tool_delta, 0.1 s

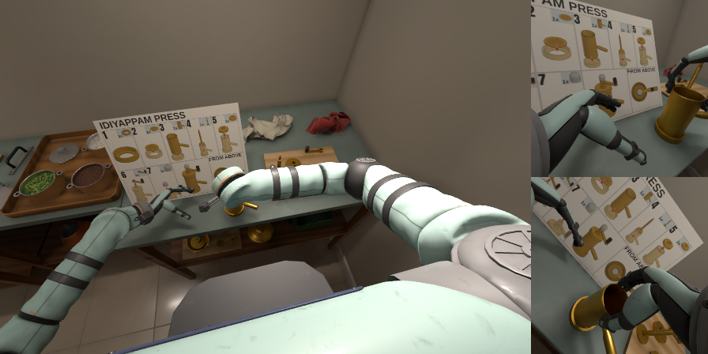R -103 552 316, 1 100 0, -28 0 96, 50, tips 13 7 105, 20 70 105, 5 69 105. L -240 584 295, 76 64 9, 11 0 -99, 81, tips 13 7 104, 20 -86 105, 5 -86 105. Base. Head -13 54. Camera 662, 1 83 56, 100 -1 0

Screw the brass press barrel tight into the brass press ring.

R500501504500500502485t501521497i499489499m500490498 L500499500500500500500t500500500i500500500m500500500 B500500500
